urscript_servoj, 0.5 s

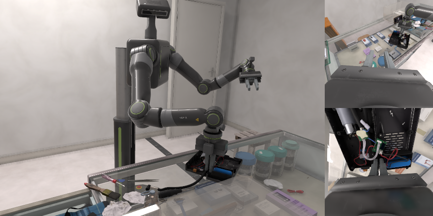R joints 15 49 81 48 -99 -77, 475 -523 31, 1 1 -100, 96 -26 0, 5. L joints 53 -1 75 59 -89 -54, 648 -61 283, 14 -87 -48, -99 -10 -11, 30. Torso joints 824. Camera 490 -1335 478, -24 93 -26, 96 26 4
servoj([0.2703, 0.8474, 1.4205, 0.8361, -1.7223, -1.3490]) # right
rq_move(243) # right
servoj([0.9334, -0.0222, 1.3101, 1.0239, -1.5475, -0.9493]) # left
rq_move(186) # left
set_torso([0.824])

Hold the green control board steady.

servoj([0.1504, 0.9591, 1.4604, 0.9505, -1.6482, -1.3328]) # right
rq_move(255) # right
servoj([0.9337, -0.0214, 1.3079, 1.0244, -1.5466, -0.9504]) # left
